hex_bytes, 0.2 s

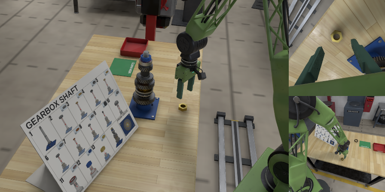R 201 808 1120, 0 100 0, -64 0 -77, 66. Base. Camera 1772, 2 60 80, 100 -4 0

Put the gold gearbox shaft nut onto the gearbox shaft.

8037F59078067F87F25DE800800800
